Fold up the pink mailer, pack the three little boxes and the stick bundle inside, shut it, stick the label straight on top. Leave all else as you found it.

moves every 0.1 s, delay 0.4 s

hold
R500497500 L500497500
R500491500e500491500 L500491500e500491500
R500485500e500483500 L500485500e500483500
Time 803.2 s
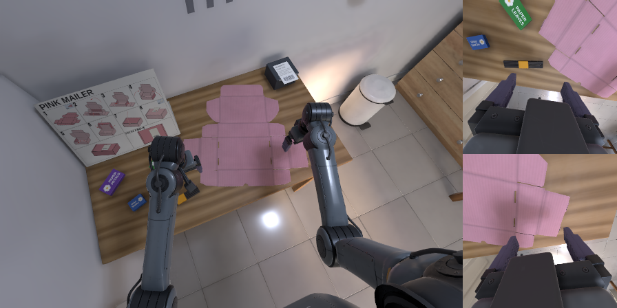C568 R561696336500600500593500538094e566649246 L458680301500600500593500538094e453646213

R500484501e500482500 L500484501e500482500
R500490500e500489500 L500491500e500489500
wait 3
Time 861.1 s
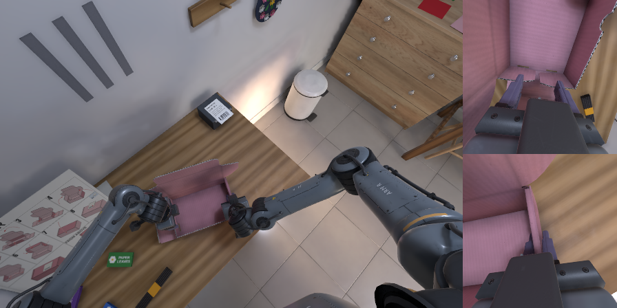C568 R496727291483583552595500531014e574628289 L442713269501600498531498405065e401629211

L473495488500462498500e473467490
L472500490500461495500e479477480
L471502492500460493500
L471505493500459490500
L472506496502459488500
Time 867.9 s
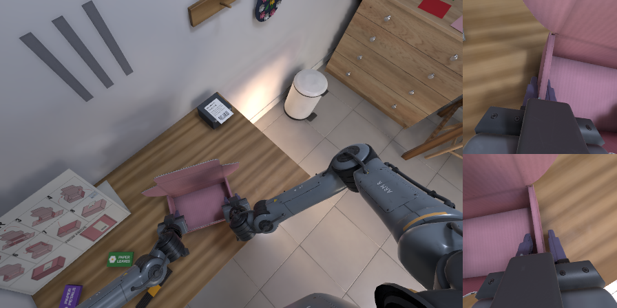C568 R497722288482582554595500531034e574626290 L441727273483583553595499532013e397630193

R504455521493463509500e556437516
R500458517495460509500e556446502
R496460514499461508500e542457497
R492463511503461509500e527465497
R492465510507458510500e518468499
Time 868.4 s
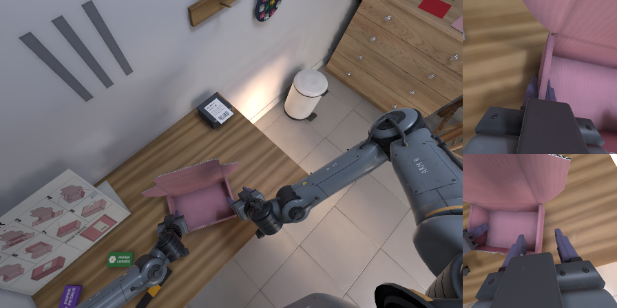C568 R502696288460583540580510559060e589607302 L441727273482583553595499532013e396630193

R493467510509458511500e510472501
R493468511510460511500e503477503
R494470513508467510500e498480505
R494472516506477508500e494483506
R491475521504487504500
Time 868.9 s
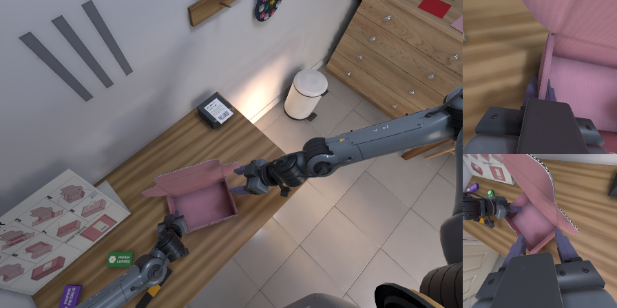C568 R499675295431573500514513598060e609584302 L441726273482583553595499532013e396630193

R486477526
R487483522500499500500
R494492511
hold
R500500500
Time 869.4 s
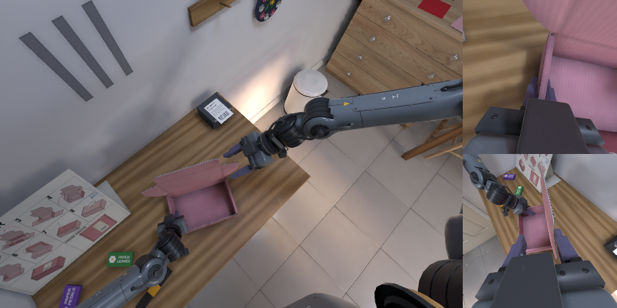C568 R495660304427565476469500595060e608573305 L441727273482583553595499532013e396630193

hold
hold
hold
R500500502
hold
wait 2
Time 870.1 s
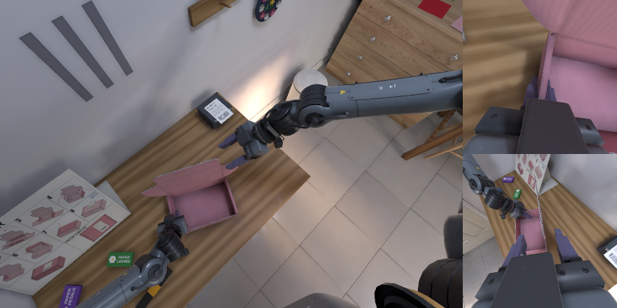C568 R492657308428565476469500595060e605571306 L441727273482583553595499532013e397630193

R488511497499500500470
R477521494499500500460
R473523491499500500460
R478519493500500500460
R488512496500500500460
R497504499500500500461
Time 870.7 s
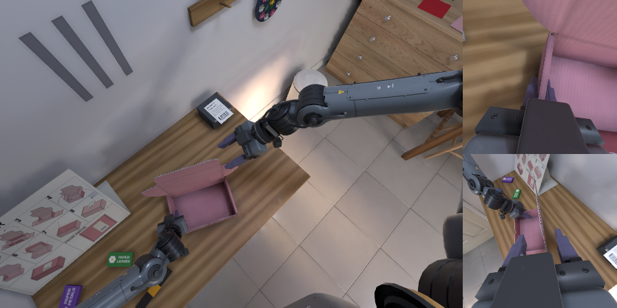C568 R489660308428564475468501595060e600574309 L441727273482583553595500532013e396630193

hold
R500500500
Re499496501
R500500500501500500500
R500500502508500502500
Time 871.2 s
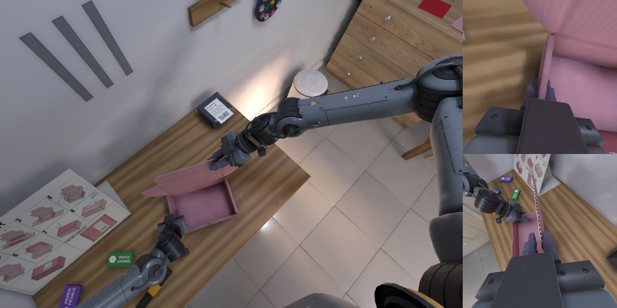C568 R481667305428564475468502595010e593579311 L441727273482583553595499533013e397630193

R499501504516500505500
R499502506523501508500
R498504508528501509500
R498506510531500511500e507516494
R497510511533500511500
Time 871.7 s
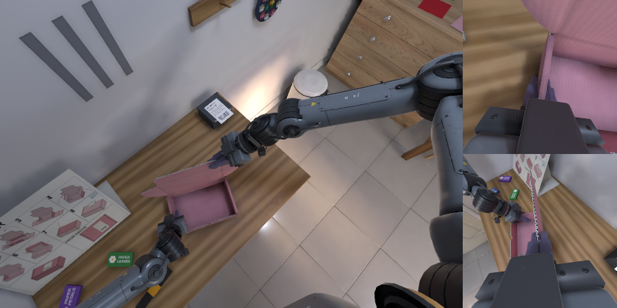C568 R481667306426564480468493595006e595579310 L441727273482583553594499533013e397630193

R497513510534500511500e502536489
R498517509534500511500e500545485
R497520511533500511500
R498522511532500510500
R498522509529501509500
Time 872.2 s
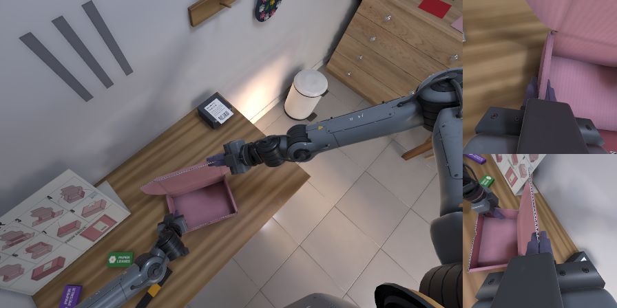C568 R479669310416553510474445579007e598585307 L440727274482584552594500533013e397630193

R499521507525501508500
R500517504519500506500
R501513502512500504500e484519490
R502510500505500501500
R502506497499500499516
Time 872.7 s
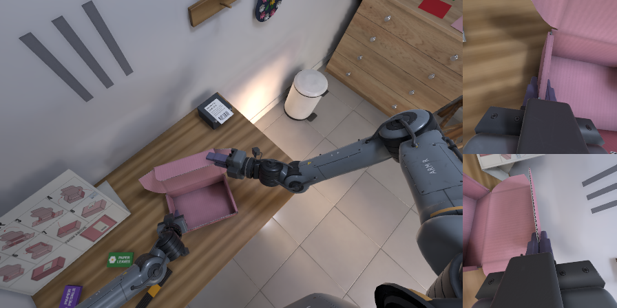C568 R477677317408517535492404526007e590612298 L440726274482583552594500533013e397630193

R504499492489500496500
R507492486479500493534
R513485480474499491500
R520481476473499491540 L500503499502501501521
R527476476476499492531
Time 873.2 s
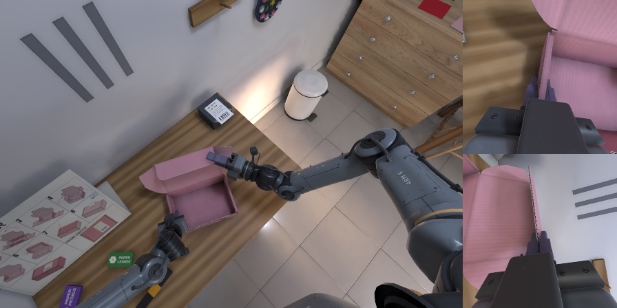C568 R476680318407506537497400509007e586617296 L440727274482583553594500533013e397630193

R534475479479499493500e548462491
R543477494479499493500e550458485
R546481509476499493500e544455483
R535490514474500493500e528465488 L500504498501500501500
R522500511473502494500e511479496 L500502497
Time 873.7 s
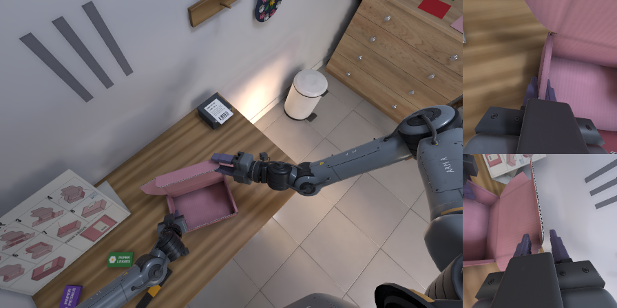C568 R487670307411536527483417552050e609595298 L440727274482583553595500533013e397630193

R513508509472504495500 L502492490
R510513508471505495500 L505479482
R506519507470507496500 L508464474
R503525508470509498500 L505455470501498500540e481483489
R502535508469510499500 L485461469499490498540e479479484
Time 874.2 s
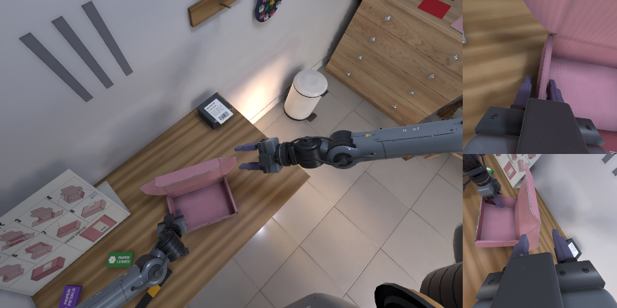C568 R504664311416553511476446581050e622581293 L440726274482583553595500533034e397630193

R500538507470511499500 L463472470498480497540
R498525504481507499500 L452487471497473496540
L453500472496470495540
L461506476496472495540e497490469
L468506481497475495527e502495473
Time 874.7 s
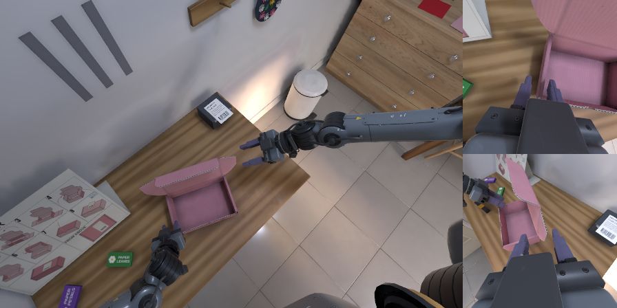C568 R507676316419557490488500599050e615584298 L441708260479583552592499539034e388622186

L470506483498476496500
L471508482497476496500
L472509482497477496500
L471509483497476496500
L466515482496472495500
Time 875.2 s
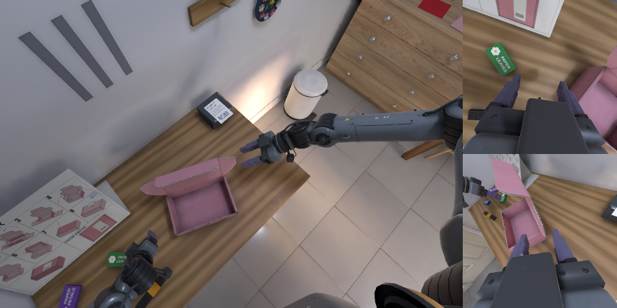C568 R507682317418556486494517598050e611588299 L418706246466588532561495579083e384615169

L463522479496469494500e555535484
L474518483497477496500
L489506494
hold
hold
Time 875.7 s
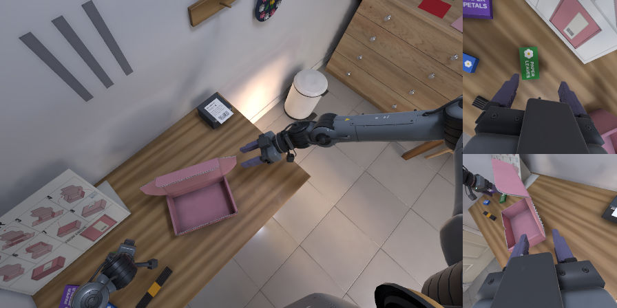C568 R507682317419556486494517598050e611588299 L400714234464593506512498599083e408630150

hold
hold
hold
L500499503
hold
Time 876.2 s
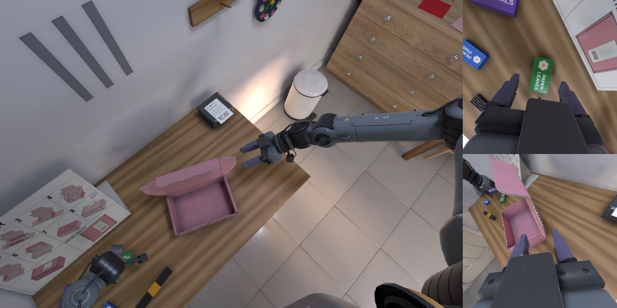C568 R507683317418556486494517598050e611588299 L395717231466594499498500600083e411632150

L500500502
hold
hold
L498513501500501500485
L495526501
L493526500500501500500
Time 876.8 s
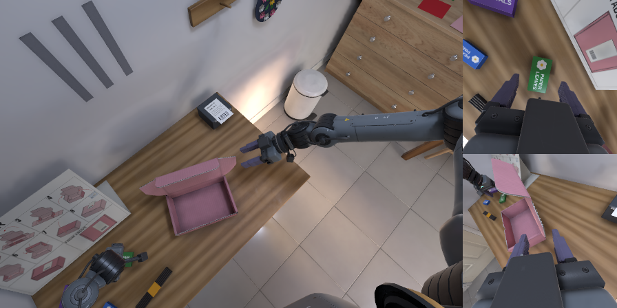C568 R507683317418556486494517598050e611588299 L395717232466594499498500600083e411632151

L495521499
L498514499500500500483
L499508500500500500460
L499503501500500500460
L500501500500500500490
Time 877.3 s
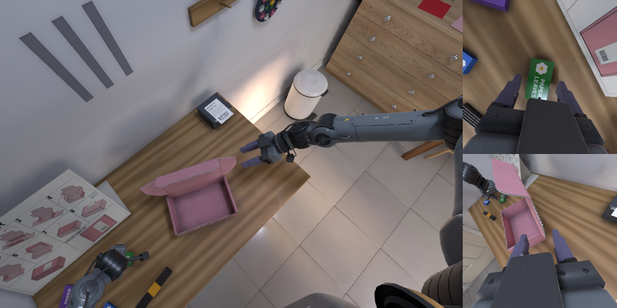C568 R507683317418556486494517598050e611588299 L393728232466594500499500600068e407632155

L500501500500500500490
L500500500500500500490
L500492500500500500490
L502481501500501500500e500497493
L510466507500505500500
L520457513500510500500
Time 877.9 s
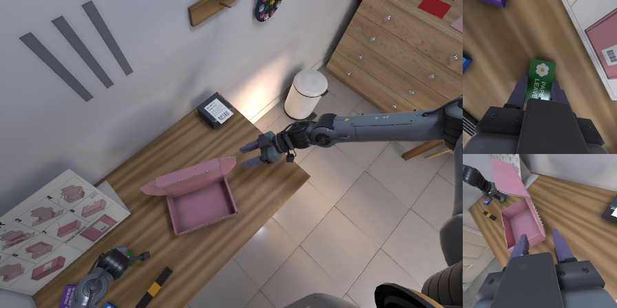C568 R507683317418556486494517598050e611588299 L393729232466594499499500600048e407632156

L532462520500516500500
L541473525500520500500
L546481530500523500500
L550486533500524500500
L553490534500525500500e495509534
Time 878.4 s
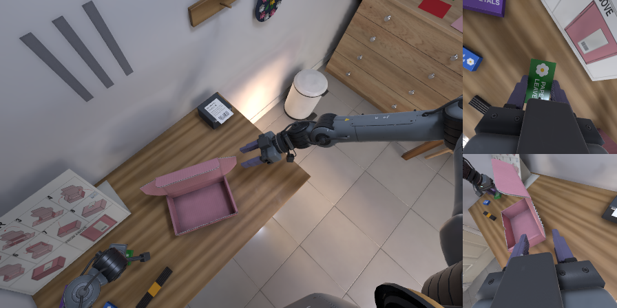C568 R507683317418556486494517598050e611588299 L399714236466594504510500599048e409632152

L554493534500525499500e498511538
L553496534500523499500
L553499533499521500500
L553501532500520500500
L552502532500519499500
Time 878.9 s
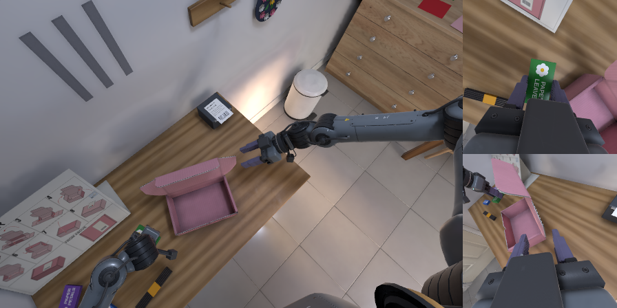C568 R507682317418556486494517598050e611588299 L429704255472594520557500582048e407636167

L551502532500518499500
L552503532500518499500
L550504532500517500500e518501547
L546505529500515500500
L534505522500510499500
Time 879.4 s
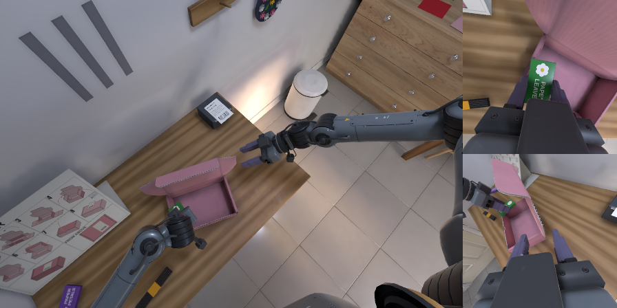C568 R507682317418556486494517598050e612588299 L455705271480594527581500558048e412641186

L522504512500506499500
L509502505
L502500502500501500500
hold
hold
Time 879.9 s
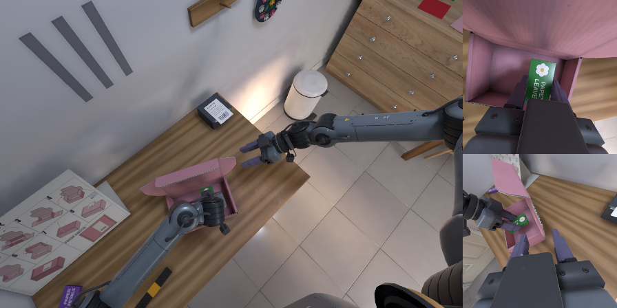C568 R507682317419556486494517598050e611588299 L478707286488594532593500536048e422642208

hold
hold
L500500499
L500501498
hold
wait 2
